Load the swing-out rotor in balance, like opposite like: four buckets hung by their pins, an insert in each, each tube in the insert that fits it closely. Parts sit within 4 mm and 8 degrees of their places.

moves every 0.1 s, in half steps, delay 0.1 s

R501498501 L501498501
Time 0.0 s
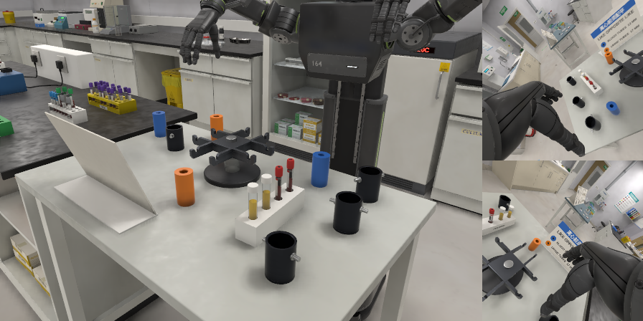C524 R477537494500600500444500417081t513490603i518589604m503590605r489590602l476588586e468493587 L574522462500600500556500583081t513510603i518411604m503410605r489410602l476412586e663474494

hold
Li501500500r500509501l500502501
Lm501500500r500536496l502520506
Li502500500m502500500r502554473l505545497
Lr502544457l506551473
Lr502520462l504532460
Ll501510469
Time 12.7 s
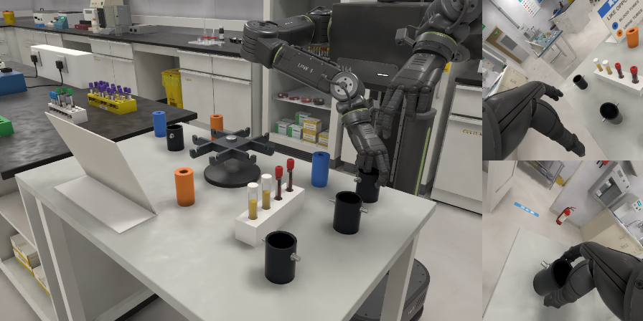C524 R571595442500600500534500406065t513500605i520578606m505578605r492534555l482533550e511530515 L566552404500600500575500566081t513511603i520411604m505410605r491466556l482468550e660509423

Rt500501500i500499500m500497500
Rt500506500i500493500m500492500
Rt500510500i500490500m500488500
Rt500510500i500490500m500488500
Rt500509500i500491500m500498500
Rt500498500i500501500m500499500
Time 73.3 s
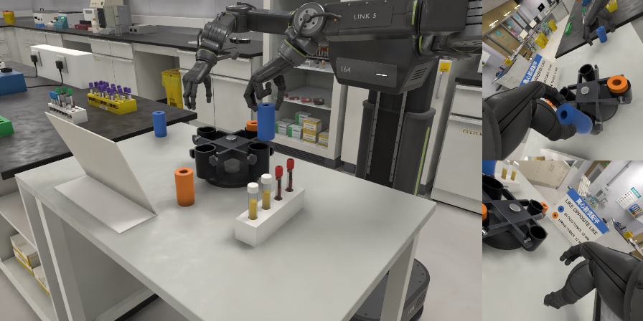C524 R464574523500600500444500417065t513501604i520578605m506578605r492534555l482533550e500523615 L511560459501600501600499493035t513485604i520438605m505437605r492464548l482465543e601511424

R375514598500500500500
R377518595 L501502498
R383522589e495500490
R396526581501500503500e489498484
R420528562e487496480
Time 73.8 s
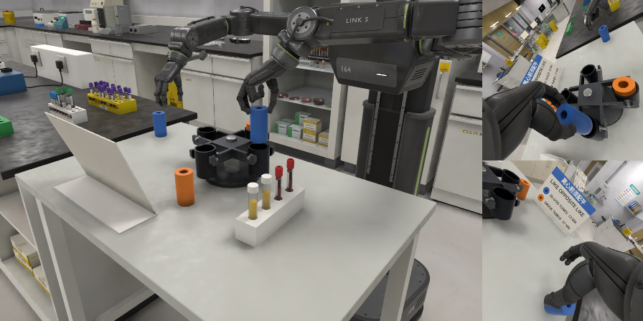C524 R439578542501600500445500417065t513501604i520578605m506578605r492534555l482533550e501524616 L509561459500600500600500493035t513485604i520438605m505437605r492464548l482465543e600511424

R443528544
R469520526
hold
hold
hold
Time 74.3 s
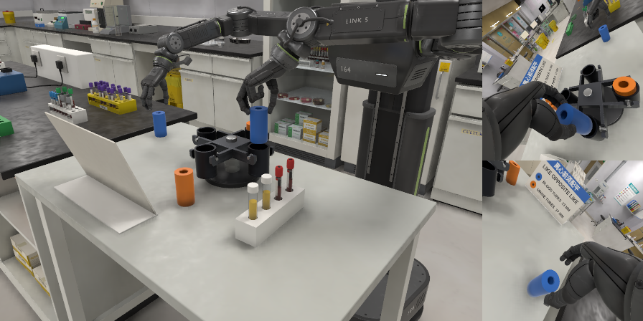C524 R430582549500600500445500417065t513501604i520578605m506578605r492534555l482533550e499524614 L509561459500600500600500493035t513485604i520438605m505437605r492464548l482465543e601511424

R503498499
hold
hold
hold
hold
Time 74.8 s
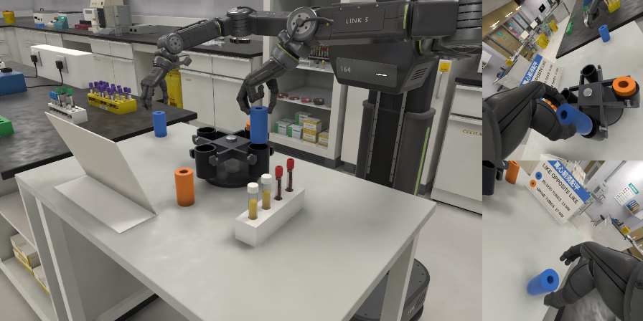C524 R430583549500600500444500417065t513501604i520578605m506578605r492534555l482533550e499524614 L509561459500600500600500493035t513485604i520438605m505437605r492464548l482465543e601512424

R506496499 L506498499
hold
hold
hold
hold
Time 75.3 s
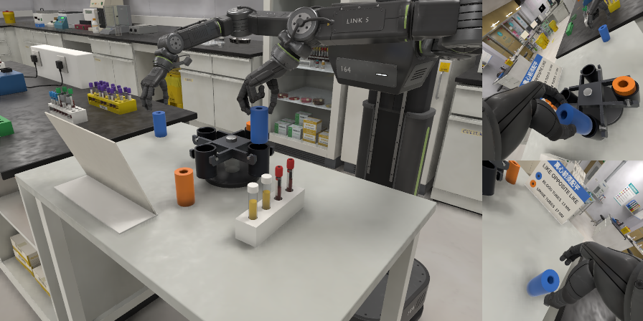C524 R430582549500600500444500417065t513501604i520578605m506578605r492534555l482533550e499524614 L509561459500600500600500493035t513485604i520438605m505437605r492464548l482465543e601512424

R503498499
R503504499t500505500i500496500m500495500 L502502501
R504514500 L502510501
R504526500t500505500i500496500 L501520503
R504534500t500504500i499499500 L502526501
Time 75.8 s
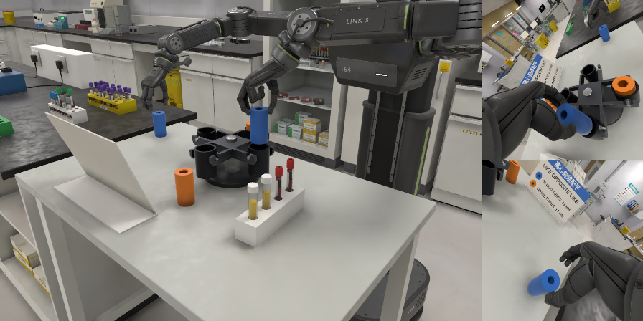C524 R430584549500600500444500417057t513505604i520574605m506573605r492534555l482533550e499525614 L509562459500600500600500493035t513485604i520438605m505437605r492464548l482465543e600512424

R504534500t500508500i499496500m500496500r500500498l500501499 L502530501e492510502
R504528500t500501500i500499500m500499500r500500501l500500501 L503536499
R503518499t500498500i500499500r500500501l500500501 L503542499
R503510499r500500501 L504546500
L504548500
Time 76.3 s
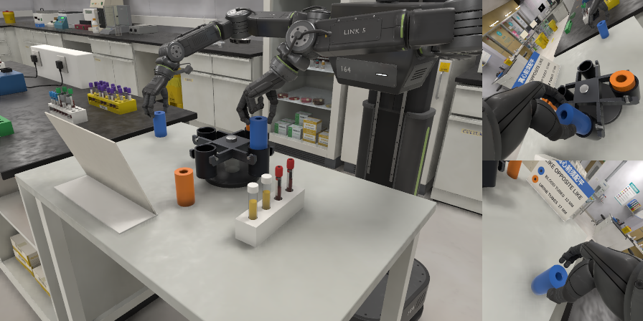C524 R430590549500600500444500417052t513508605i520572605m506572605r492534556l482533550e498526613 L509569459500600500600500493035t513485604i520438605m505437605r492464548l482465543e600515424

L504548500
R504498500 L503544499
L503538499
L503528499
L504522500
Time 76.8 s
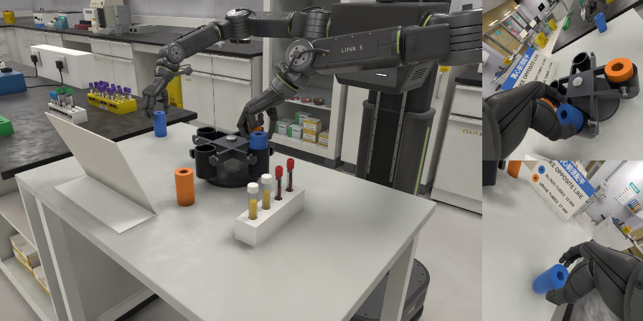C524 R430590549500600500444500417053t513507604i520572605m506572605r492534556l482533550e498526613 L509578459500600500600500493035t513485604i520438605m505437605r492464548l482465543e599520424

hold
L503506499
hold
Lt499492499i500504499m499505499r500500499
hold
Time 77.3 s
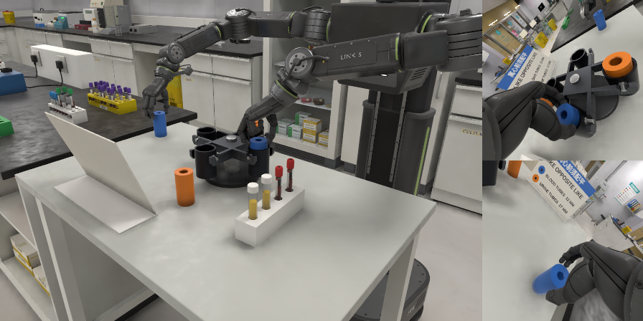C524 R430590549500600500444500417053t513507604i520572605m506572605r492534556l482533550e498526613 L509580459500600500600500493035t513485604i520438605m505437605r492464547l482465543e599521424

hold
hold
hold
hold
hold
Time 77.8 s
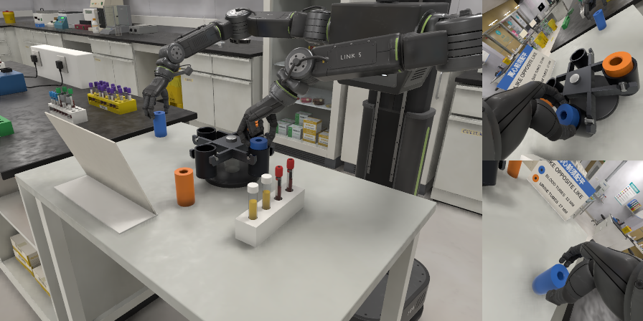C524 R430590549500600500444500417053t513507604i520572605m506572605r492534556l482533550e498526613 L509580459500600500600500493035t512485604i520438605m505437605r492464547l481465543e599521424

hold
hold
hold
hold
hold
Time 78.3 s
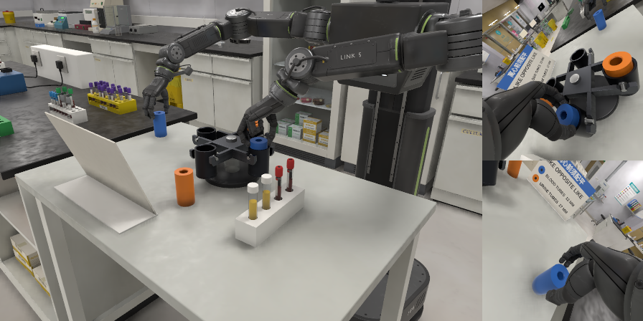C524 R430590549500600500444500417053t513507604i520572605m506572605r492534556l482533550e498526613 L509580459500600500600500493035t512485604i520438605m505437605r492464547l481465543e599521424

hold
hold
hold
hold
Rt500504500i500497500m500497500 Lt501494499i500502500m500504499
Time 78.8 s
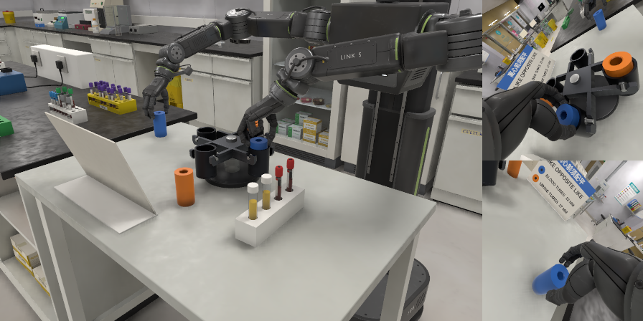C524 R430590549500600500444500417053t513507604i520572605m506572605r492534556l482533550e498526613 L509580459500600500600500493035t512485604i520438605m505437605r492464547l481465543e599521424

Rt500509500i500492500m500491500 Lt500498500i500501500m500501500
Rt500512500i500489500m500488500 Lt500501500i500499500m500499500
Rt500511500i500488500m500489500 Lt500501500i500499500m500498500
Rt500502500i500500499m500500499l501500499 Lt500502500i500498500m500498500
Rt500507499i500501500m500500499r500500498l501500498 Lt500502500i500497500m500497500
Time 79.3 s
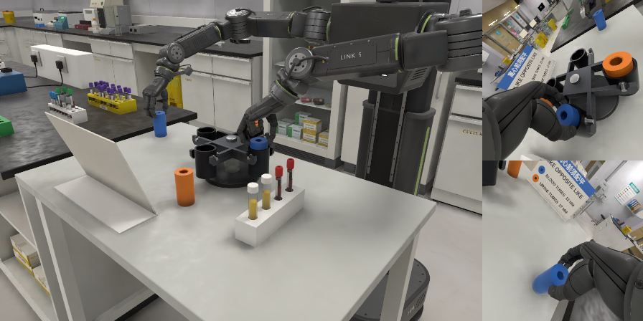C524 R430590549500600500444500417036t513514605i520562606m506562606r492534556l482533550e498526613 L509580459500600500600500493038t512487604i520437605m505435605r492464547l481465543e599521424

Rt500508498i500500499 Lt500506500i500493500m500494500r500500501l500500501
Rt500510498i499495499m500494499r500500497l501500498 Lt500506500i500492500m500494500r500501504l500501503
Rt500508499i499493499l501500498 L504500500r500503504
Rr500500498 Lm501498500r500502505l501501504
Rt501508499i500495500r500500498l500500498 Lr500500503
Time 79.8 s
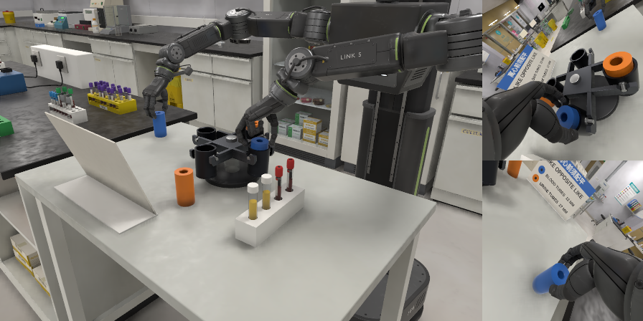C524 R430590549500600500444500417036t513515604i520563605m506563605r492534552l483533547e498526613 L509580459500600500600500493052t512493604i520428605m505429605r492466551l481466545e599521424

Rt501510499r500500498l500500498 Lr500500503l500500502
Ll500500501
Rr500500498l500500498 Lr500500502l500500501
Ll500500501
Ll500500501
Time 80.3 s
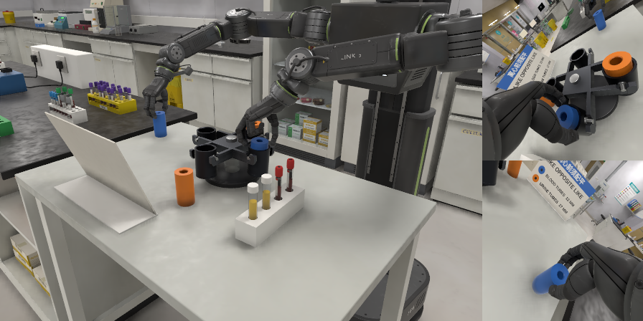C524 R430590549500600500444500417036t513515605i520563606m506563605r492534550l482533545e498526613 L509580459500600500600500493053t512494604i520428605m506428605r492466555l482467548e599521424

Rr500501498l500501499 Ll501501502
hold
hold
hold
hold
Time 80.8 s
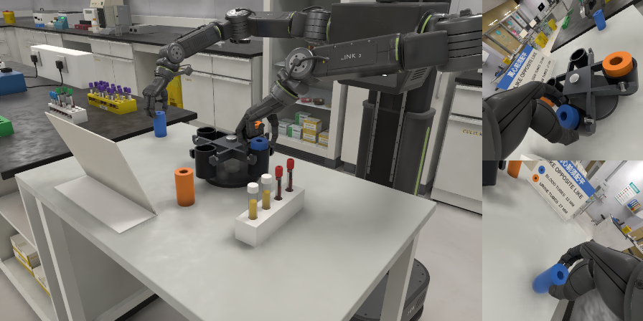C524 R430590549500600500444500417036t513515605i520563606m506563605r492534548l482534543e498526613 L509580459500600500600500493053t512494604i520428605m506428605r492466555l483468550e599521424

R507478493r499501499l500501500 L502480501
R515458484 L502460497500502500500e504474500
R534436458 L504440472500506500500
R555424433 L507434441500510500500
R573420404 L509446401500516500500
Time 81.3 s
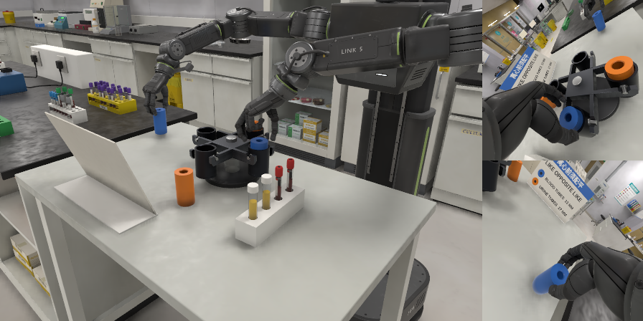C524 R433584546500600500444500417036t513515605i520563606m506563605r491535547l482535543e499524614 L509575457500600500600500492053t512494604i520428605m506428605r492466555l483468550e601517423

R587420387 L509464371500522500500
R593422377e482464465 L511482350500528500500
R597426375e476460452 L510492343500530500500
R599428376e473452438 L511502350499528502500
R599430376e473450428 L510512366499522502500
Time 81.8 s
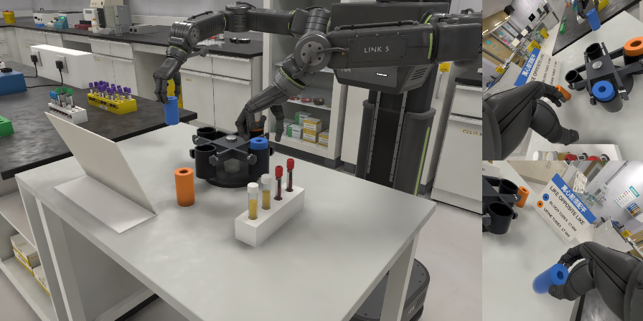C524 R449569523499600500444500417036t513515605i520563606m506563605r491535547l482535543e496518608 L510569431501600501597499476053t512494604i520428605m506428605r492466555l483468550e606522420

R600432374498500499500e473446416 L508522398499516502500
R601438372e475446406 L506528431
R599452376t502509498r500501500e478452398 L506524461
R592470386e483458397
R572498413e487474416
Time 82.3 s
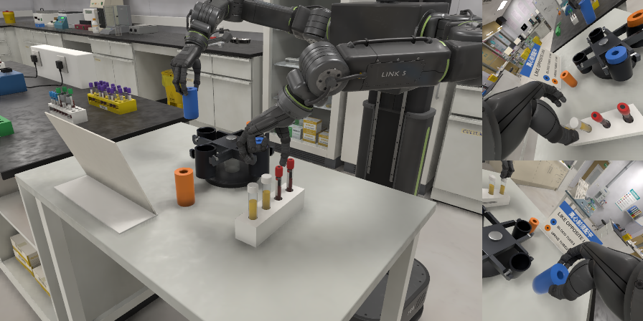C524 R468558498500600500444500417036t514515605i520563606m506563605r491536547l482535543e491508590 L511573414500600501595500468053t512494604i520428605m506428605r492466555l483468550e604527421

R549520441
R527522470
R513516487
hold
hold
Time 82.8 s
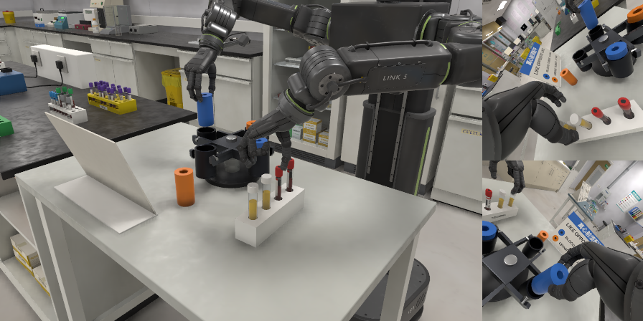C524 R475560488500600500444500417036t514515604i520563606m506563605r491536547l482535543e490507583 L511574413500600500595500468053t512494604i520428605m506428605r492466555l483468550e604527421

Rt499509499
hold
hold
hold
R501498503
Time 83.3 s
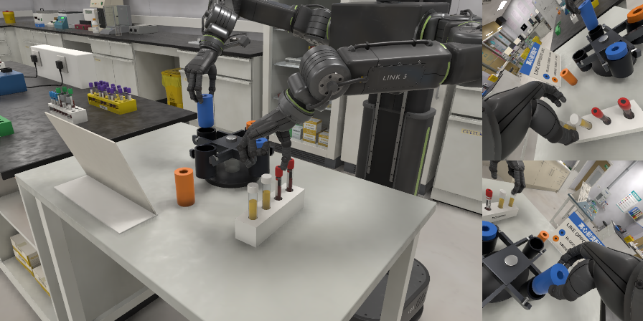C524 R475561488500600500444500417036t513515605i520563606m506563605r491536547l482535543e490507583 L511574413500600500595500468053t512494604i520428605m506428605r492466555l483468550e604527421

R500498504 L502498504
hold
hold
L502498501
hold
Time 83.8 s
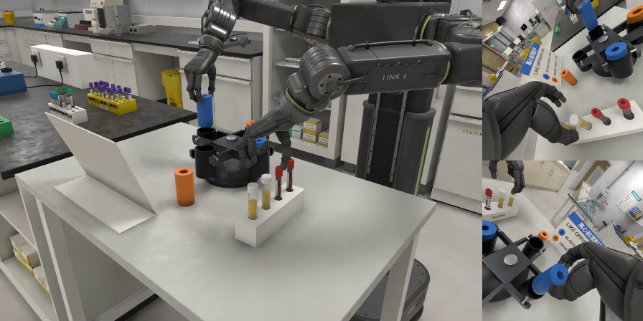C524 R475561488500600500444500417036t513515605i520563606m506563605r491536547l482535543e490507583 L511574414500600500595500468053t512494604i520428605m506428605r492466555l483468550e605527421

hold
hold
hold
hold
hold
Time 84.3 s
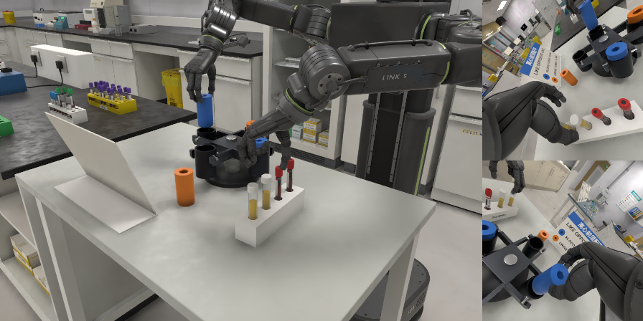C524 R475561488500600500444500417036t513515605i520563606m506563605r491536547l482535543e490507583 L511573414500600500595500468053t512494604i520428605m506428605r492466555l483468550e604527421

hold
hold
hold
R503508502
R505516503
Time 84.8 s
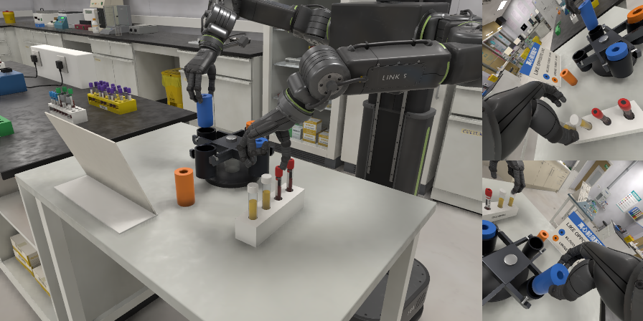C524 R475561488500600500444500417036t513515605i520563606m506563605r491536547l482535543e490507583 L511574414500600500595500468053t512494604i520428605m506428605r492466555l483468550e604527421

R505524503
R503528502
R503534502
R503540502
R503546502
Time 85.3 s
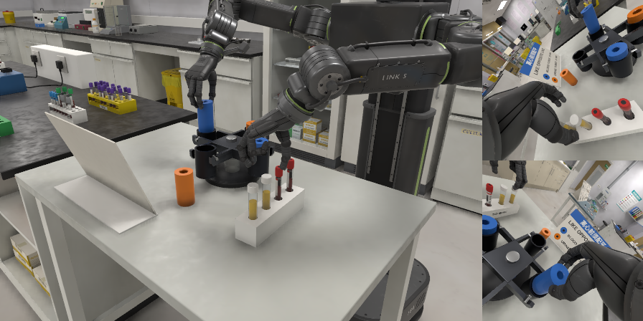C524 R475566488500600500444500417036t513515605i520563606m506563605r491536547l482535543e489510583 L511573414500600500595500468053t512494604i520428605m506428605r492466555l483468550e604527421

R503548502
R503548502
R503546502500500500500e496514488
R503540502
R502532501
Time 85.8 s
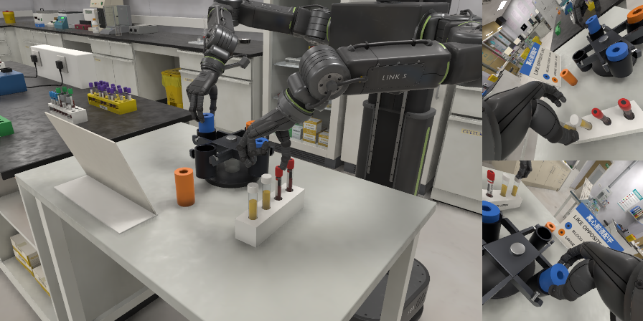C524 R475576489500600500444500417036t513515605i520563606m506563605r491536547l482535543e488513582 L511574414500600500595500468053t512494604i520428605m506428605r492466555l483468550e604527421

R502524501
R503518499
hold
hold
hold
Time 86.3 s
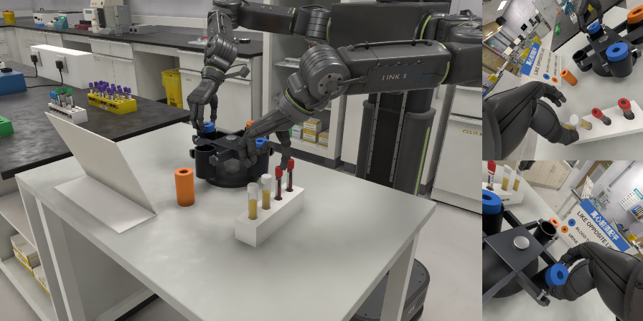C524 R475580488500600500444500417036t513515605i520563606m506563605r491536547l482535543e488515581 L511573414500600500595500468053t512494604i520428605m506428605r492466555l483468550e604527421

hold
hold
hold
hold
hold
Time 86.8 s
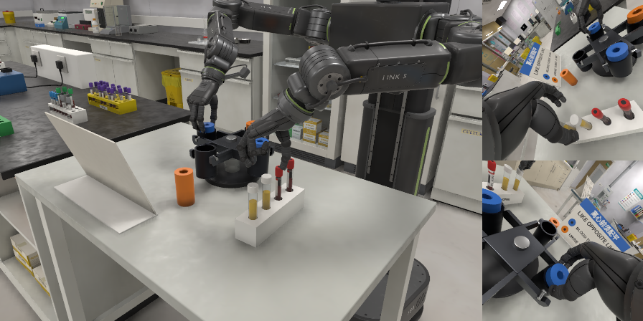C524 R475580488500600500444500417036t513515605i520563606m506563605r491536547l482535543e488515581 L511573414500600500595500468053t512494604i520428605m506428605r492466555l483468550e604527421

hold
hold
hold
Rt501508499i499496499m500496499
R503496502t500503500i500498500m500498500
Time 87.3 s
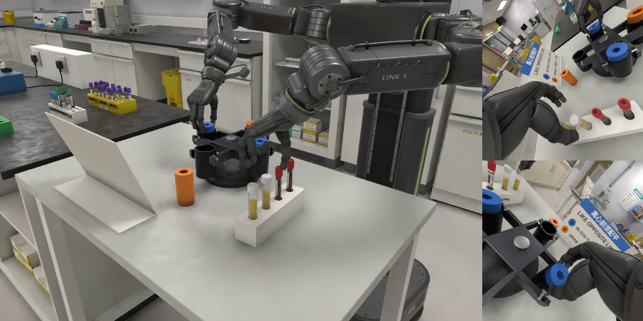C524 R475580488500600500444500417036t513515605i520563606m506563605r491536547l482535543e488515581 L511573414500600500595500468053t512494604i520428605m506428605r492466555l483468550e604527421

Rt500499500i500501500m500501500
R502492501t500499500
R502480501t500498500i500502500m500502500
R501464498t500498500i500503500m500502500
R499450476t500496500i500505500m500505500
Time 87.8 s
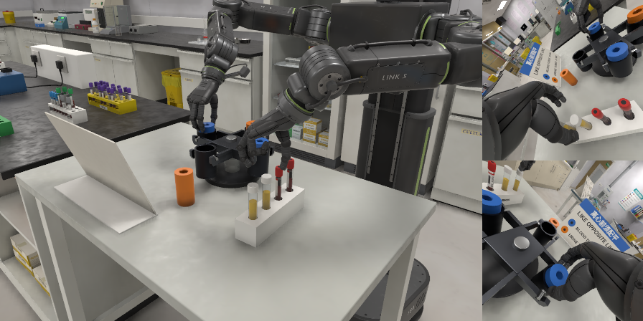C524 R475579488500600500444500417040t513513605i520565606m506565605r491536547l482535543e488514581 L511574414500600500595500468053t512494604i520428605m506428605r492466555l483468550e604527421

R493444448t500491500i500509500m500509500r500499504l500499503
R487456409t500489500i500511500m500511500r500499503
R482474379t500492500r500498506l501498503e505484377
R481492359l501498503
R481502352r500499504
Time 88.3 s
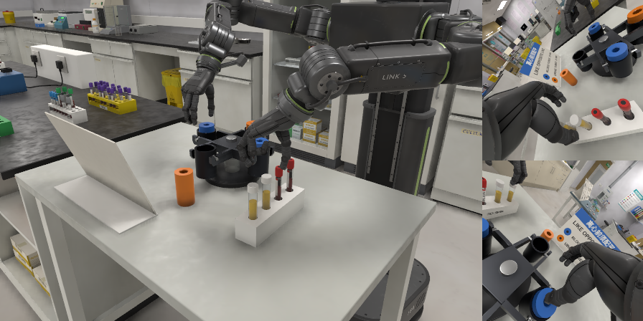C524 R473571474501600500444501417063t513502605i520577606m506577606r491534552l482533547e488510565 L511573414500600500595500468053t512494604i520428605m506428605r492466555l483468550e604527421

R482510351
R482518353l500500501
R484536369
R486550389
R491556425l500501501
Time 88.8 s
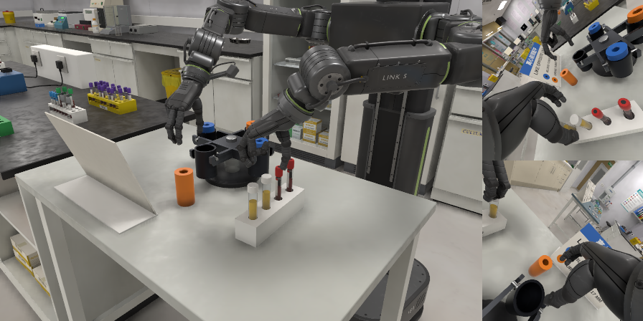C524 R468574446501600501444501417064t513501605i520578606m506577605r491534555l482532549e495518537 L511574414500600500595500468053t512494604i520428605m506428605r492466555l483468550e604527421

R495554456
R497538482
R499522494499500502500
hold
R501502503
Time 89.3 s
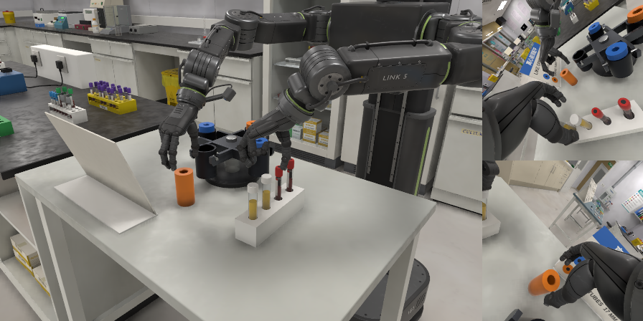C524 R467582438501600500444501417064t513501605i520578606m506577605r491534555l482533550e499524529 L511573414500600500595500468053t512494604i520428605m506428605r492466555l483468550e605527421

hold
hold
hold
hold
R501498506
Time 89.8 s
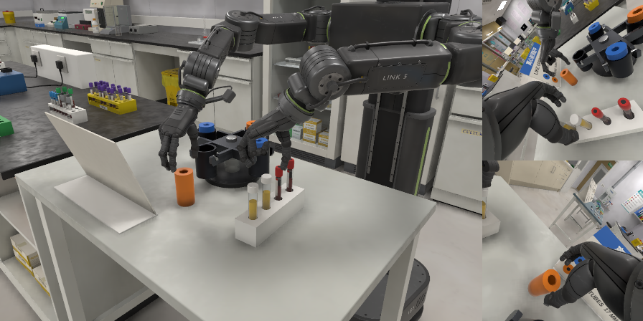C524 R467583438500600500444500417064t513501605i520578606m506577605r491534555l482533550e499524529 L511574414500600500595500468053t512494604i520428605m506428605r492466555l483468550e605527421

hold
hold
hold
hold
hold
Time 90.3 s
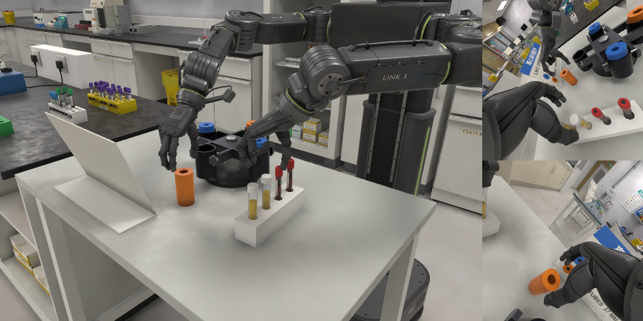C524 R467583438500600500444500417064t513501605i520578606m506577605r491534555l482533550e499524530 L511574414500600500595500468053t512494604i520428605m506428605r492466555l483468550e605527421

hold
hold
hold
hold
hold
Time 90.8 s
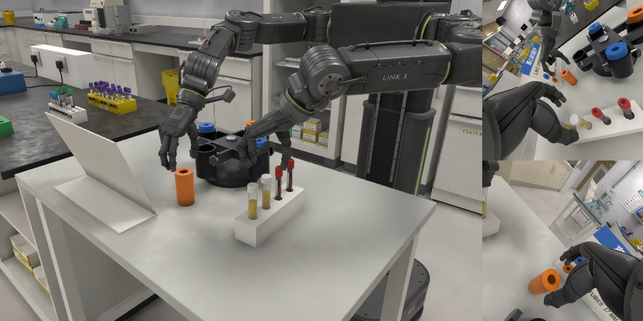C524 R467583438500600500444500417064t513501605i520578606m506577605r491534555l482533550e499524530 L511574414500600500595500468053t512494604i520428605m506428605r492466555l483468550e605527421

hold
hold
R501510503t500503500i500497500m499496500e507502493
R501520503t500504500m499495500e506510490
R501530503i500497500
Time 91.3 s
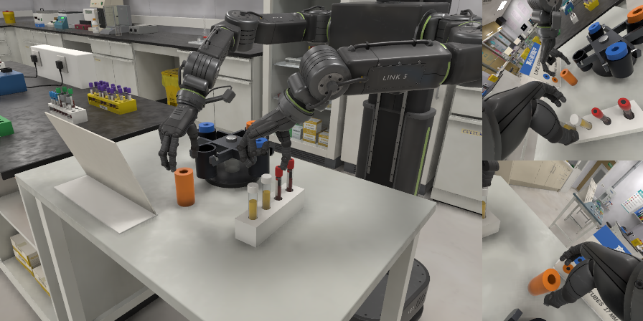C524 R467583438500600500444500417061t513502605i520576606m505575605r491534555l482533550e499524529 L511574414500600500595500468053t512494604i520428605m506428605r492466555l483468550e605527421

R502534501t500503500i500497500m500498500
R503532502i499500500m500499500
R503526502t500507500i499498500m500496499r500500498l501500499
Rt500499500i500501500m501500500r500500501l501500500
Rt500503500i500498500m500498500r500501500
